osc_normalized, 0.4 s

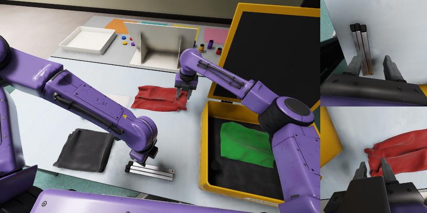R 584 -62 104, 0 0 -100, 8 100 0, 40. L 280 77 84, 0 0 -100, 93 -38 0, 54. Base. Head 6 54. Camera 122 7 643, 58 6 -81, 10 -100 0

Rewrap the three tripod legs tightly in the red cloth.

[-0.015, 0.002, -0.033, -0.001, -0.002, 0.017, 0.14, 0.416, 0.166, 0.105, -0.003, 0.001, -0.449, -0.08, 0.000, 0.000, 0.000, 0.000, 0.000]
